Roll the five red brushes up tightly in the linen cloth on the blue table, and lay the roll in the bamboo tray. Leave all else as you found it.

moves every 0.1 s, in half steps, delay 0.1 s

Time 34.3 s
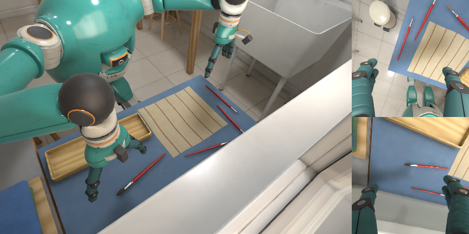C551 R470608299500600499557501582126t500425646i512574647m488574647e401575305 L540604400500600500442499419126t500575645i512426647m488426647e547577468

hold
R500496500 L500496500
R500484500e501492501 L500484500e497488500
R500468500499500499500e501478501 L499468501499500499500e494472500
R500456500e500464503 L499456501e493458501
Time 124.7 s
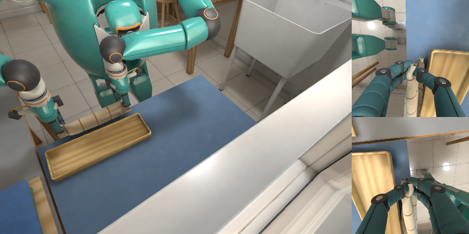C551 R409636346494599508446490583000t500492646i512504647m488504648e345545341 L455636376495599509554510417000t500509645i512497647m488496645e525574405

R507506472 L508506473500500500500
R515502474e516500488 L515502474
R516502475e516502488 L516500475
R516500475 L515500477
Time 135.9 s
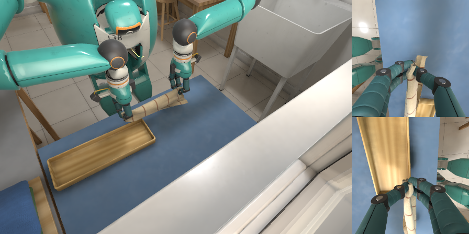C551 R464630359498600502443497582000t500492646i512504647m488504648e395561326 L510630391499600502557502418000t500509645i512497647m488496646e562563439

R594502528496500495500 L592502529497498498500
R586504527497498498500 L585506529
R559516522 L558518523499500497500
R530530517498500499500 L530528517
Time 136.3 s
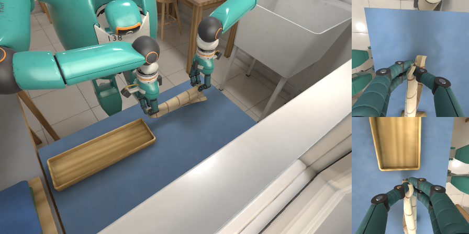C551 R483631365499600500442499582000t500492646i512504647m488504648e416565330 L529631397500600500558500419000t500509645i512497647m488496646e569559456

R505536512499500497500 L506534515
R493532512 L493532512
R489526515 L487528515
R488524516 L488522516
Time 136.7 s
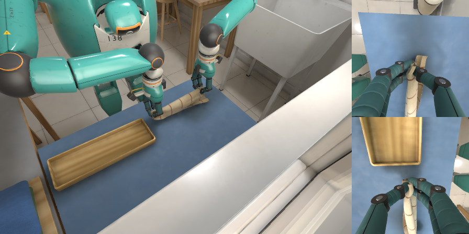C551 R484638368500600500442500582000t500492646i512504647m488504648e419569332 L529638400501600500558500418000t500509645i512497647m488496646e570562460

R488522516 L488520516
R488522516 L489520515
R491520511 L490520513
R493518508m500487494 L493520508
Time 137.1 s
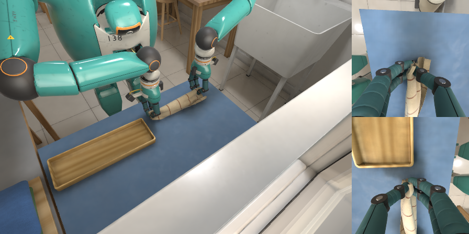C551 R482642371500600500442500582000t500492646i512504647m488504648e419572333 L528642403501600500558500418000t500509645i512497647m488496646e569565461

R495512504t500510494i500494496m500493495 L495512504499500502500
Rt500500498i500504499m500504498 L499504502
Rt500492499i500511499m500511499
Rt500491500i500512500m500512500
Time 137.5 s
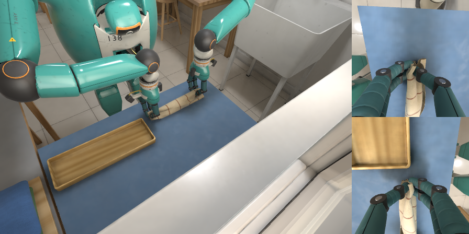C551 R481645372500600500442500582000t500491645i512506646m488506646e418574334 L527645404500600500558500418000t500509645i512497647m488496646e569567462

Rt500491500m500511500
Rt500496500m500505500
Rt500499500i500501500
hold
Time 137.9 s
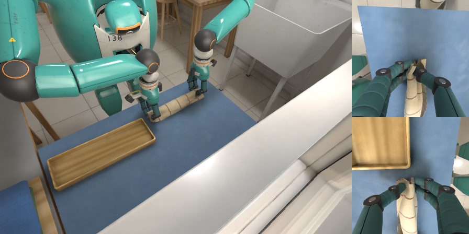C551 R481645372500600500442500582017t500482645i512516647m488517646e418574334 L527645404500600500558500418000t500508645i512497647m488496646e569567462

hold
hold
hold
Rt500495500i500505500m500504500
